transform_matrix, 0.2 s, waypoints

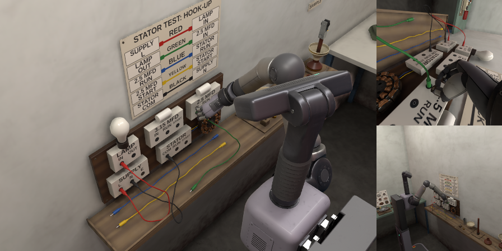R 544 -243 239, 73 -12 -68, 1 99 -17, 0, tips 15 33 87, 16 47 88, 6 37 61, -8 34 55. Base. Camera -167 515 1181, 52 -50 -70, -70 -71 -1
matrix: -0.688 0.007 0.726 0.544 -0.120 0.985 -0.124 -0.243 -0.716 -0.172 -0.677 0.239; gripper: 0.000; thumb: 0.015 0.033 0.087; index: 0.016 0.047 0.088; middle: 0.006 0.037 0.061; ring: -0.008 0.034 0.055
base: 0.000 0.000 0.000

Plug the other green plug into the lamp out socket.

matrix: -0.772 0.124 0.624 0.507 0.064 0.991 -0.118 -0.224 -0.633 -0.051 -0.773 0.251; gripper: 0.003; thumb: 0.015 0.025 0.091; index: 0.015 0.053 0.092; middle: 0.006 0.037 0.062; ring: -0.008 0.034 0.056
